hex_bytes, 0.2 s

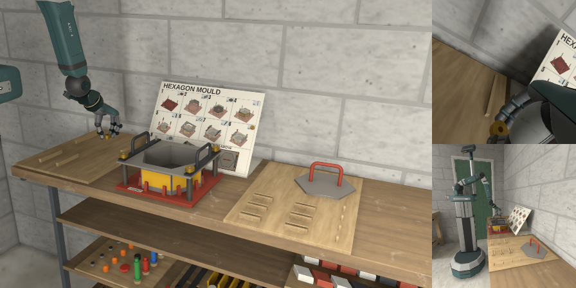R -378 447 1265, -9 99 9, 66 -1 75, 20, tips 15 28 125, 21 62 126, 4 62 125. Base. Camera 553, 1 35 94, 100 -3 0

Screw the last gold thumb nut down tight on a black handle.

7E48325FA80681284BF18800800800800800800800800800800800800
